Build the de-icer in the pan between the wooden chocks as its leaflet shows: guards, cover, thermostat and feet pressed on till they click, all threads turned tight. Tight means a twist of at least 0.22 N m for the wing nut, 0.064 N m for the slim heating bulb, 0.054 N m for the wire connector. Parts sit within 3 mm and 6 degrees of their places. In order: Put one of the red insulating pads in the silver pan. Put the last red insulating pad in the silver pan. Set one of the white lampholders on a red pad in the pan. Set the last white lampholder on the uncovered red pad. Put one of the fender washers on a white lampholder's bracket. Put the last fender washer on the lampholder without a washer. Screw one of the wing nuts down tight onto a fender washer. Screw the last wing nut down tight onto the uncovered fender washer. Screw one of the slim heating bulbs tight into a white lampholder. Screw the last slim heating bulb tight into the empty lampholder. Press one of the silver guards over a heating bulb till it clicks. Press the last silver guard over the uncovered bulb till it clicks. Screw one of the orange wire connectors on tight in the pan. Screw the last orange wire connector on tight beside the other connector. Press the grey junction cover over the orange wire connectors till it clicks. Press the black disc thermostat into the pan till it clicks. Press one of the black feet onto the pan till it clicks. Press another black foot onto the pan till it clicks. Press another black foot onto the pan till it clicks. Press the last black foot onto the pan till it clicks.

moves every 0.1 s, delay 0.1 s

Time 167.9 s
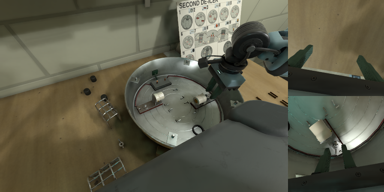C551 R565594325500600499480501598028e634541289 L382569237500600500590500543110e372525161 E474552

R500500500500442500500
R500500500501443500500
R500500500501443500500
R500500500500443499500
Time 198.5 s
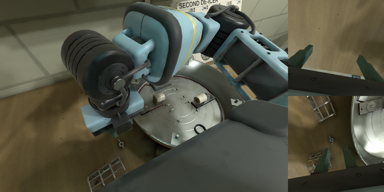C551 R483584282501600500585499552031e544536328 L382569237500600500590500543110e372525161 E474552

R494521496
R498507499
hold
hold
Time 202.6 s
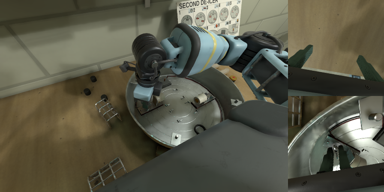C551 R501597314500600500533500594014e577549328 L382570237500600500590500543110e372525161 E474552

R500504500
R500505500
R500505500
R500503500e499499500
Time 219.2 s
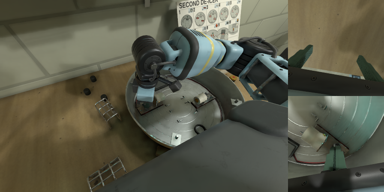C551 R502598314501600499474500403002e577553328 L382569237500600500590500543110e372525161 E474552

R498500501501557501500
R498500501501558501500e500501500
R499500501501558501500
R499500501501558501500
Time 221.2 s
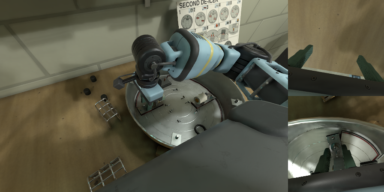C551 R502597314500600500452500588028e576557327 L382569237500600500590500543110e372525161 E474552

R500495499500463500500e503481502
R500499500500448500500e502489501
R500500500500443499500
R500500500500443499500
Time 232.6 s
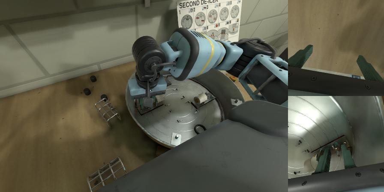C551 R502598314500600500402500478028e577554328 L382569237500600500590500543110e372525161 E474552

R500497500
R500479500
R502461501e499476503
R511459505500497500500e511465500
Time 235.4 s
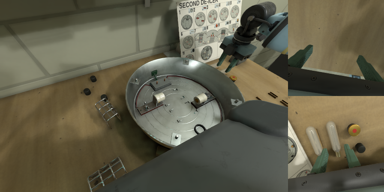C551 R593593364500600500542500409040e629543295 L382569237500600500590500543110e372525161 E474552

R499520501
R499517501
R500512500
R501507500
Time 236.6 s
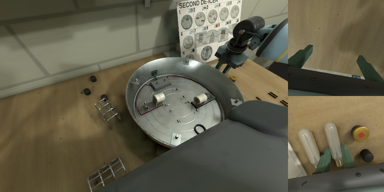C551 R593603364501600501543500410026e629545295 L382569237500600500590500543110e372525161 E474552

hold
R500500500500500500495
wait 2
R495479497
R490458494
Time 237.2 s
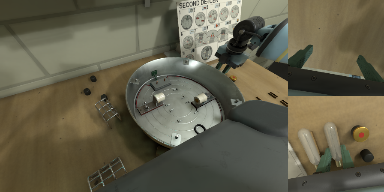C551 R593602364501600500543500410024e629545295 L382569237500600500590500543110e372525161 E474552

R485447491e499490504
R480446488
R475454486
R470467483
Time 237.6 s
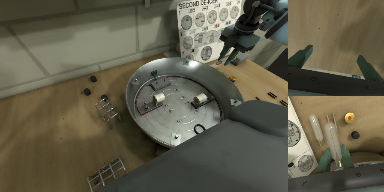C551 R585579360501600501543501410024e628542297 L382570237500600500590500543110e372525161 E474552

R460484478499499500500
R450500473
R446508471499499501500e487502515
R446511471e484500517
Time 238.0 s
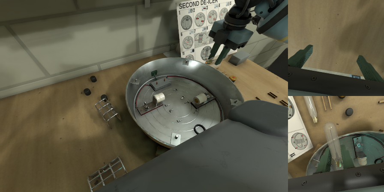C551 R566574349501600501544500410024e624541302 L382570237500600500590500543110e372525161 E474552

R448518472500499501500
R451526473500498501500
R453533475
R456535477
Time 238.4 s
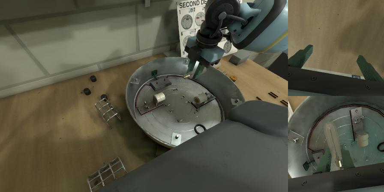C551 R544583337500600501546500411024e616543310 L382569237500600500590500543110e372525161 E474552

R463532480
R472526485500499501500
R485514492
R496504497
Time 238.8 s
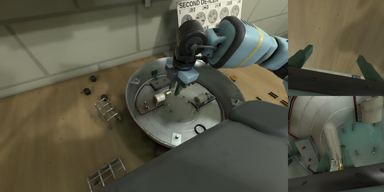C551 R529596329500600500547500412024e606549317 L382569237500600500590500543110e372525161 E474552

hold
hold
R499500500499499499500
R498500499
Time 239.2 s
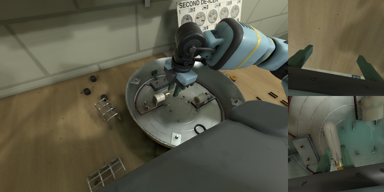C551 R529596329500600500547500412024e605549317 L382569237500600500590500543110e372525161 E474552

R497500499499499499500
R497500499
R496500498
R496500498
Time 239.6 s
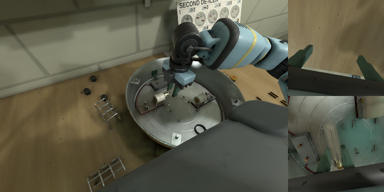C551 R528596328501600499548498412024e603549318 L382569237500600500590500543110e372525161 E474552

R496500498
R495500497
R495500497
R496500498
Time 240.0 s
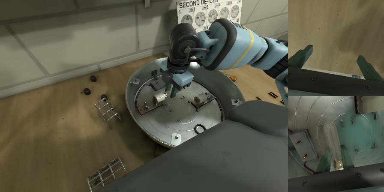C551 R526596327501600499548498412024e602550319 L382569237500600500590500543110e372525161 E474552

hold
R499500500
hold
hold
R500500499485501492500e484499508
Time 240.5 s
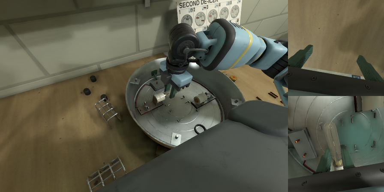C551 R525596327501600499548498412024e601550320 L382569237500600500590500543110e372525161 E474552

R500500497470500484500e465495516
R500500497466500482500e460489517
R500499498470500484500e462488514
R499499499481500489500e475491508
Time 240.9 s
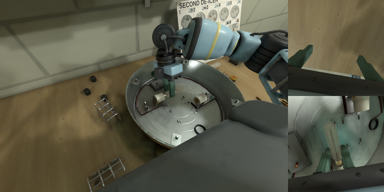C551 R526596326523588458542452423024e589548325 L382569237500600500590500543110e372525161 E474552

R499500500492500495510
R499500500498500499505
hold
R500500500500500500500
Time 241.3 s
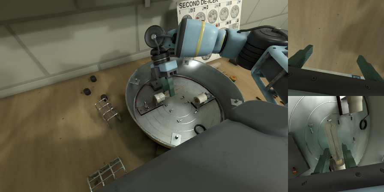C551 R525595326528580447539440430029e582546327 L382569237500600500590500543110e372525161 E474552

R501501500503500501500e504493499
R502502502516500508500e522481494
R503501504529500516500
R504500505534500519500
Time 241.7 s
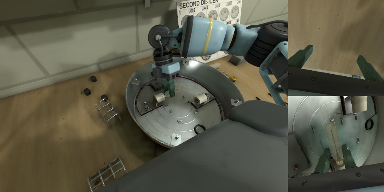C551 R526596326521590462543456421029e586542326 L382570237500600500590500543110e372525161 E474552

R504499505533501518500
R502497502521501512500
R501497498
R501505498
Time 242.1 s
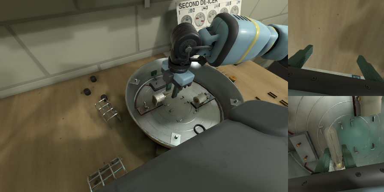C551 R527596328501600499548499412029e603540319 L382570237500600501590500543110e372526161 E474552

R501514499
R501518499
R500518499
R499512503
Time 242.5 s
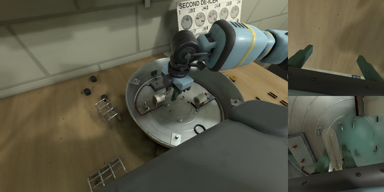C551 R527601327500600499547499412029e604542319 L382570237500600500590500543110e372525161 E474552

R497503506
R497492505
R498485502
R499481501
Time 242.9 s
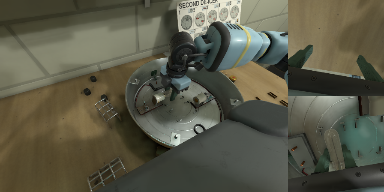C551 R526601329501600498547498412030e602543319 L382570237500600500590500543110e372525161 E474552

R500482501
R502488498
R503497495
R503507495
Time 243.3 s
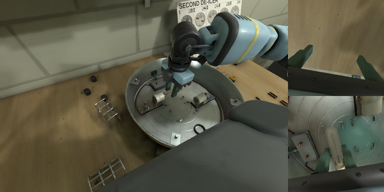C551 R527595328501600499548498412029e603540319 L382570237500600500590500543110e372525161 E474552

R501515498
R501519498
R501518499
R499512502
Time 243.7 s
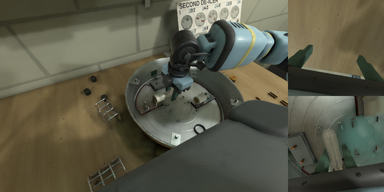C551 R527601327500600499547499412030e604542319 L382570237500600500590500543110e372525161 E474552

R498503505
R498493505e496493502
R499485502
R499481501
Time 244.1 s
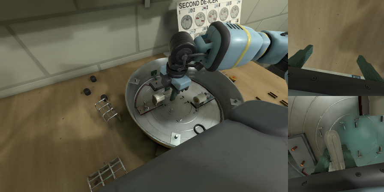C551 R526601329501600498547498412030e602542319 L382570237500600500590500543110e372525161 E474552

R500482501
R502489498
R503497495
R502507495
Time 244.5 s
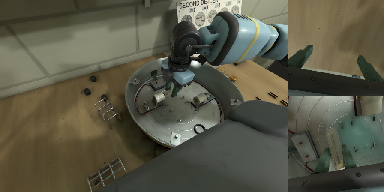C551 R527595328501600498547498412029e603540319 L382569237500600500590500543110e372525161 E474552

R501515498
R501519498
R501518499
R499511502
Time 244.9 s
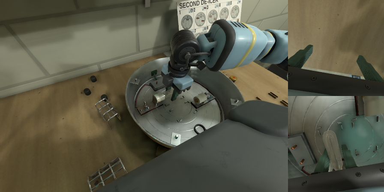C551 R527601327500600499547499412030e604542319 L382570237500600500590500543110e372525161 E474552

R498504505
R498493505
R499485502
R499481501
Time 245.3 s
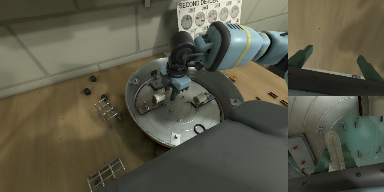C551 R526601329501600498548498412030e602543319 L382569237500600500590500543110e372525161 E474552

R500483500
R502489497
R503497494
R502507495
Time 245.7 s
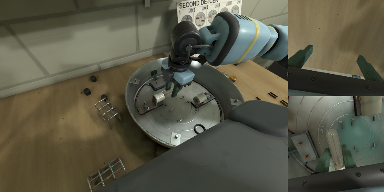C551 R527595328501600499547499412030e603540319 L382569237500600500590500543110e372525161 E474552

R501515498e500502500
R501519498
R501518499
R499512502
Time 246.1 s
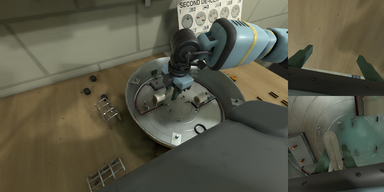C551 R527600327500600499547499412030e604541319 L382569237500600500590500543110e372525161 E474552

R498504505
R498493505
R499485501
R500481499
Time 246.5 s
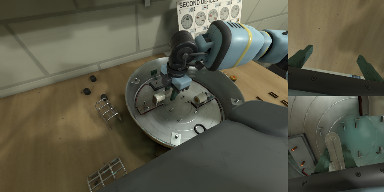C551 R527600329501600498547498412029e603542319 L382569237500600500590500543110e372525161 E474552

R501482497
R502490498
hold
R500500500
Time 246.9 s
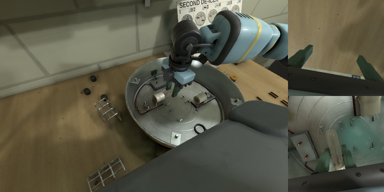C551 R527594328501600499547498412029e603539319 L382569237500600500590500543110e372525161 E474552

hold
R499501500503500501500
R499503502514500507500
R498504503525499513500
R498502502529499516500
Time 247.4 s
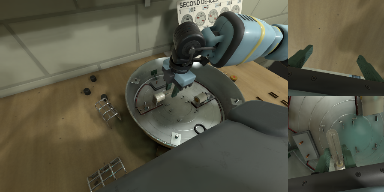C551 R527595328497600508547509412029e606540317 L382569237500600500590500543110e372525161 E474552

R498499502526500515496e523506482
R499498502516500509500
R499500501504500502496
R500501501488500493500
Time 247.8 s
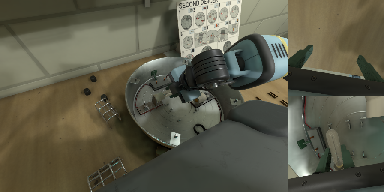C551 R526596329478588542543547423025e615543311 L382569237500600501590500543110e372525161 E474552

R501502499475500486500
R501502498468500483500
R502501497463500480496
R501499497462500480500
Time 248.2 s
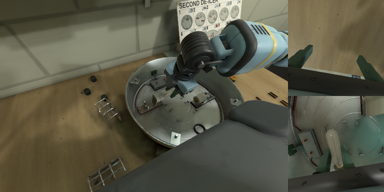C551 R526596328497600506548506412025e603541319 L382569237500600500590500543110e372525161 E474552

R500498497475499487500
hold
hold
hold
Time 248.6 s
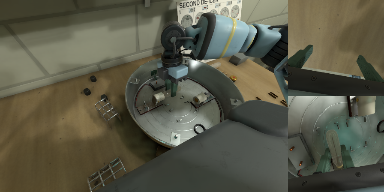C551 R527596328512597477546474415024e595541323 L382569237500600500590500543110e372525161 E474552

R500499499499499500510
hold
hold
hold
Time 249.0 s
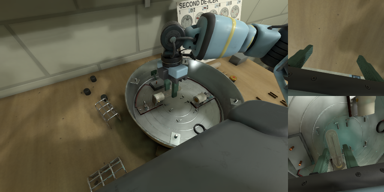C551 R527596328513596476547473416034e595541323 L382569237500600500590500543110e372525161 E474552

R500499501501500500500
R499494501508500504500
R499488502515500508500
R500482501516501509500
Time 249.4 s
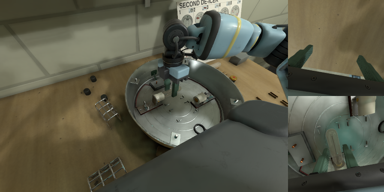C551 R526594328509598485548482414034e597541322 L382569237500600500590500543110e372525161 E474552

R503479502513501507506
R515481512507500504500
R529486523
R539487531500501500500
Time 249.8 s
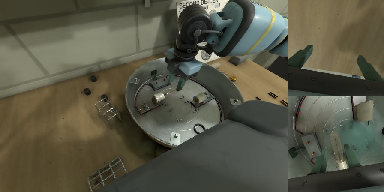C551 R531586332500600500548501412040e605538318 L382570237500600501590500543110e372525161 E474552

R544486535e525495482
R545485536500501500500
R545486535500501499500
R546488536500502499500
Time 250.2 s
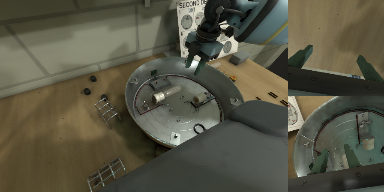C551 R550579347499600500547500412040e616537310 L382569237500600501590500543110e372525161 E474552

R546492537
R545500536500501500500
R543509535
R541521533500501499500
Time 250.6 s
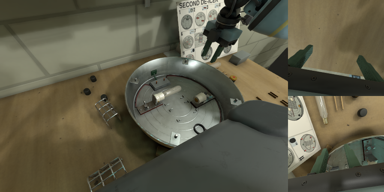C551 R571578363499600499545500411040e620538306 L382569237500600501590500543110e372525161 E474552

R537530531
R530531525501501499500e499502502
R522527518e499501501
R511516510e499502501
